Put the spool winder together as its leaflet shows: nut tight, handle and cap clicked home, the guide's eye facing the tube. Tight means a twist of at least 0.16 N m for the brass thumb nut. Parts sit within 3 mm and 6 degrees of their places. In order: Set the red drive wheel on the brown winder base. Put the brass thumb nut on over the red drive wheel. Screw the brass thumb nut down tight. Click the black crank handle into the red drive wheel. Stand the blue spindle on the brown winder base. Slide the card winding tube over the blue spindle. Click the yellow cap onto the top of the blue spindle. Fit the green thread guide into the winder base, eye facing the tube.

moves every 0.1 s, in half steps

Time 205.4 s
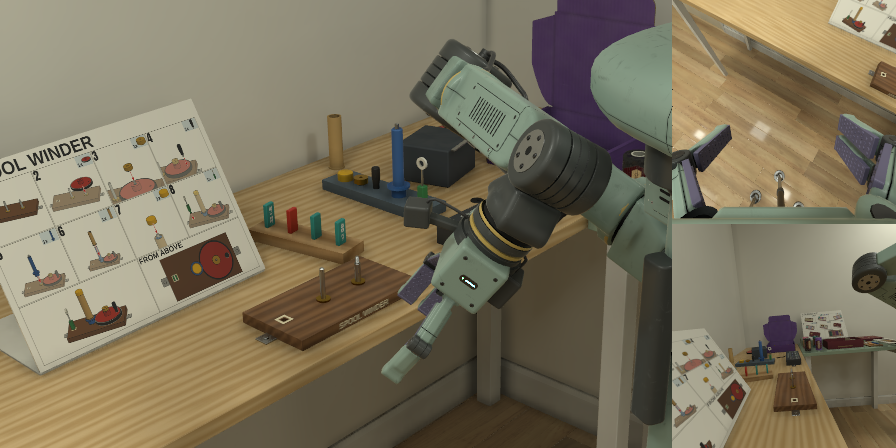C524 R512639494442579519524495597120e534599572

R500500500500500500460
R496502504500500500460
R489504511500502500460
R478510526498504500460
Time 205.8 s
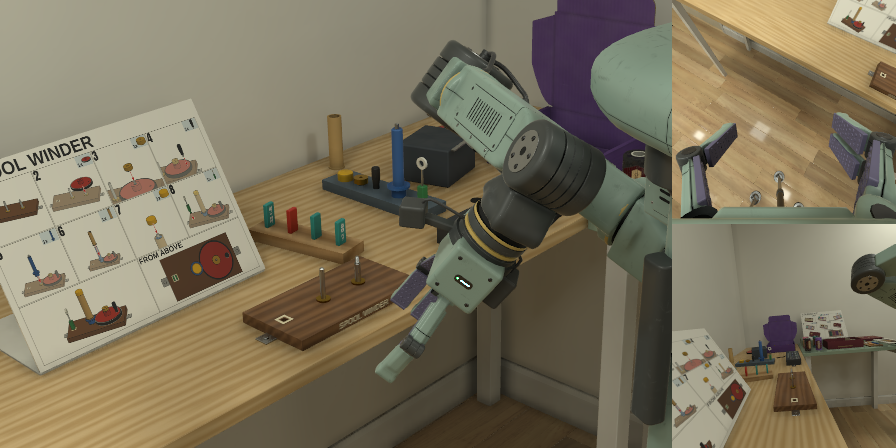C524 R510640496442579519525495597106e534600573

R466514543498506500460e536506547
R456520562498508500460e553506561
R451522578498510500461e552522567
R452526590498512500500e548542569
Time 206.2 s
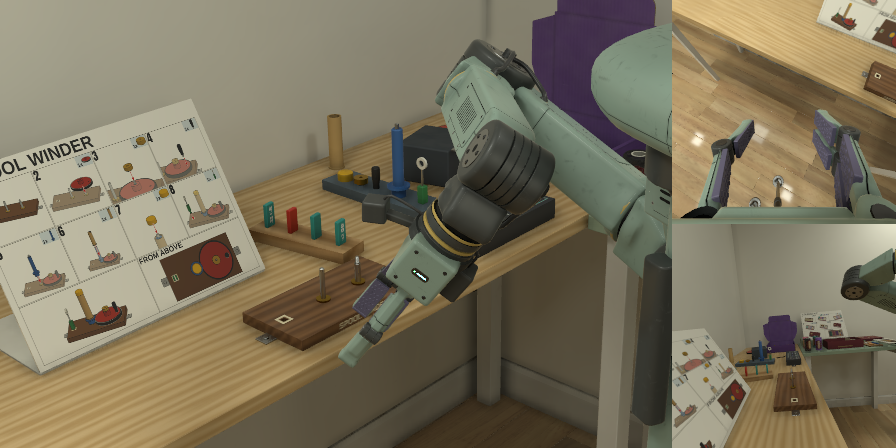C524 R501644510444580522531496595070e543603584

R453526596498514500500e552546567
R463524599498514500500e557544561
R468522604498516500500e573520555
R476520606498520500500e584500550
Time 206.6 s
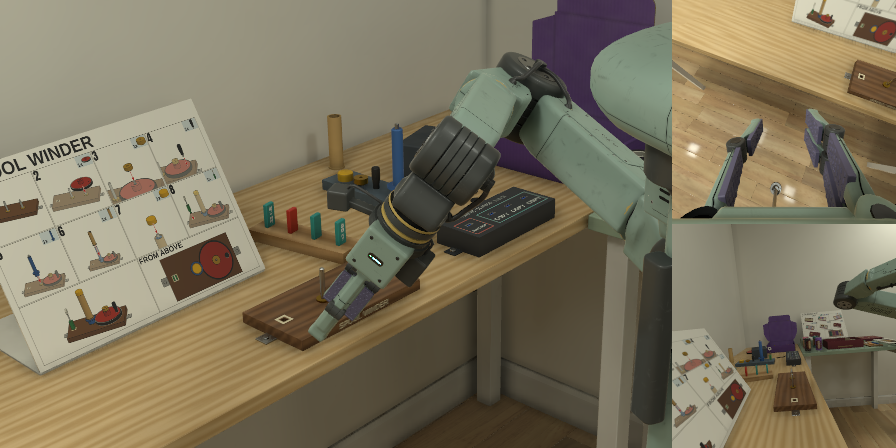C524 R494649531447581526541497591054e555611597

R484518605500522500500
R494514608500524502500
R502514611500524502500
R508510609500524502500
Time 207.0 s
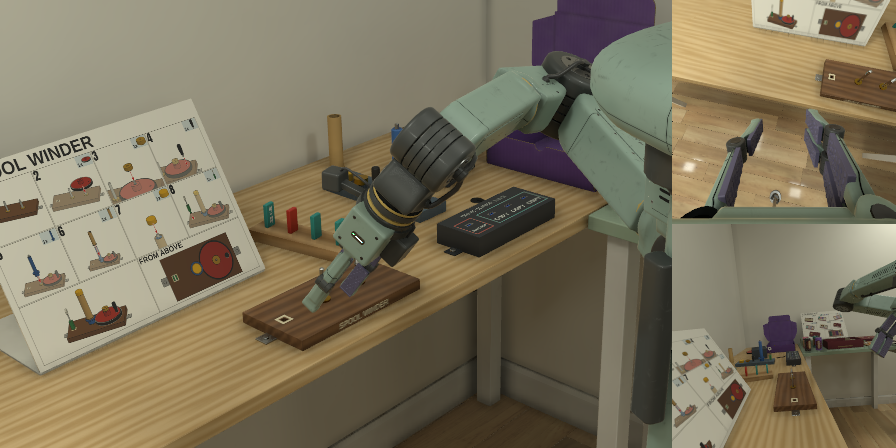C524 R493652553452581534556499583054e572614605

R512506606500522502500
R515504602500518500500
R516502592500514500500
R514500570500510502500
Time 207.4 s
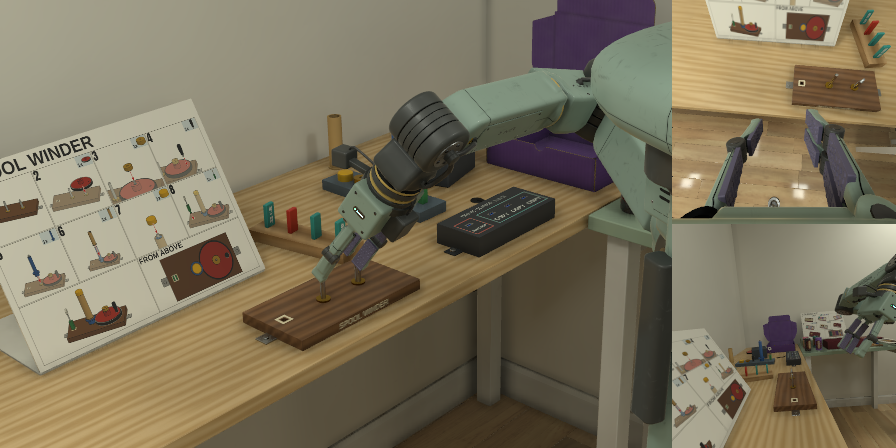C524 R496653573456581539565499576054e587618610

R510498545500506502500
R504498522
R501500508500502500500e504508502
hold
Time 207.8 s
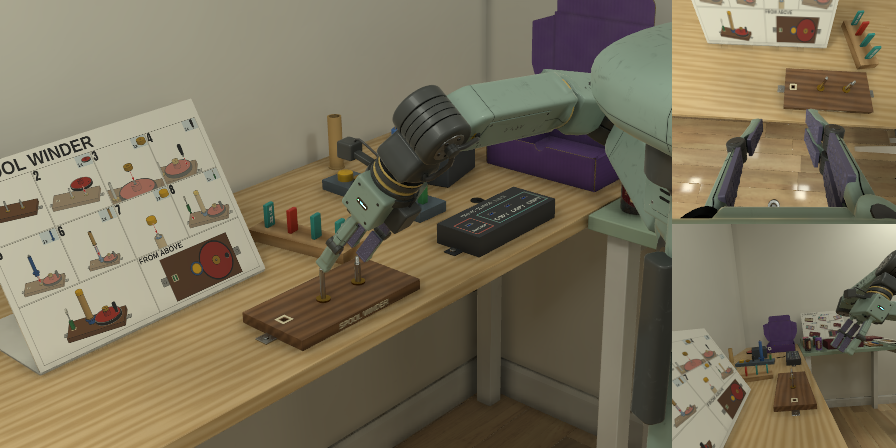C524 R497653578456581539567500574054e592620611

hold
hold
Re492512501
Re485536507
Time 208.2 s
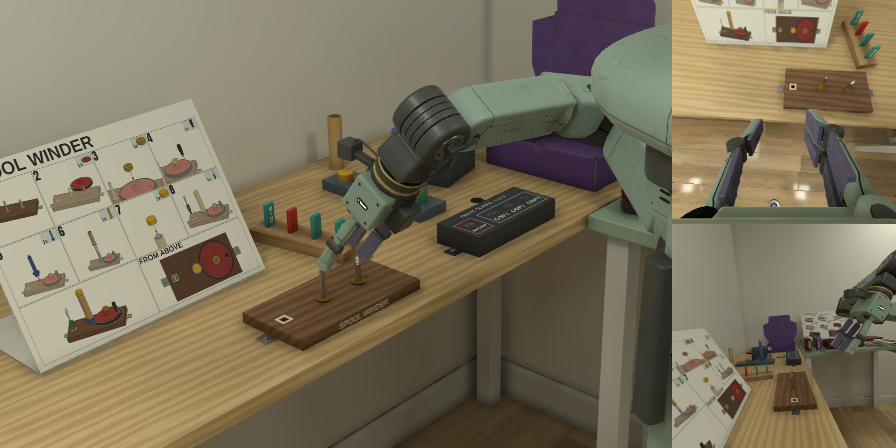C524 R497653577456581540567500574054e591621611

R498500500e475550506
Re478544504
hold
hold
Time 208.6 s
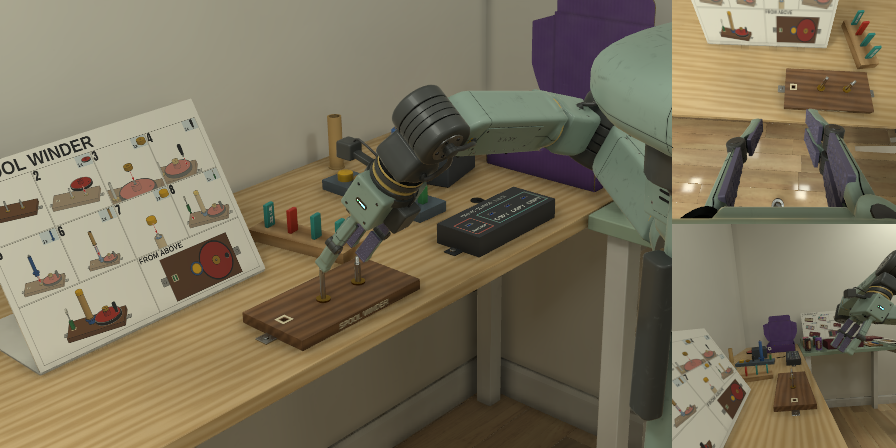C524 R497653578456581540567500574054e587629612

hold
B502499499
B509497497
B519493493
B530488489
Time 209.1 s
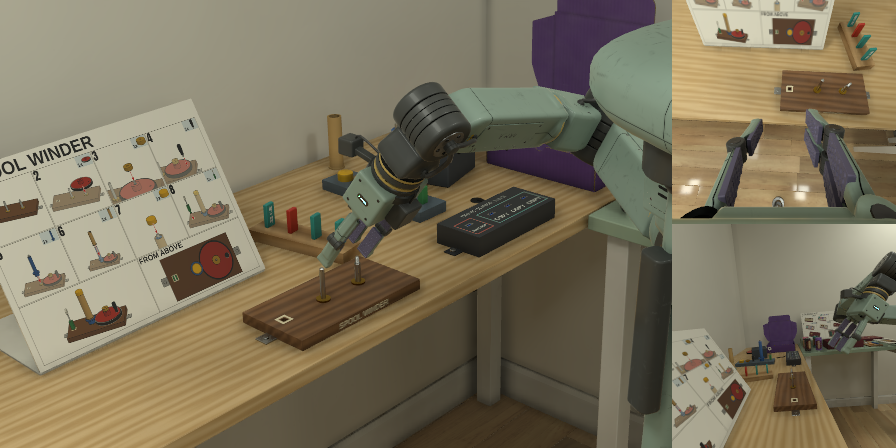C524 R498653582456580540568500574054e588629616

B539483485
B548479482
B555477479
B560475478
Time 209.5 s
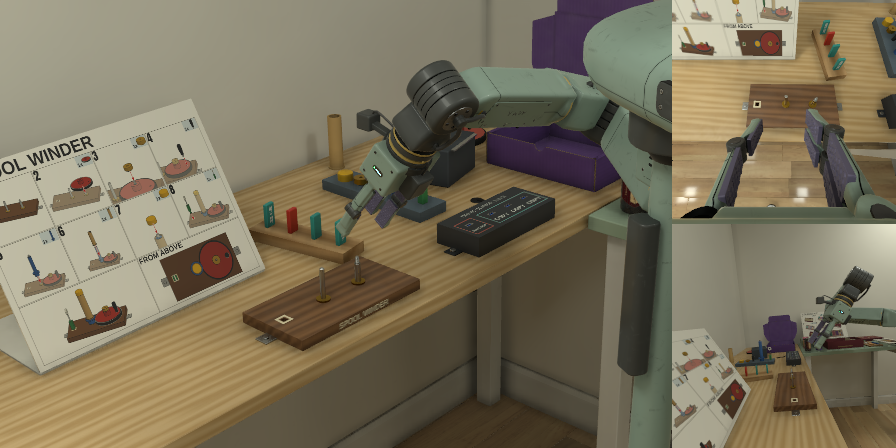C524 R505653608458581542571500570054e597629638

B563474476
B564473476
B563473476
B560474478
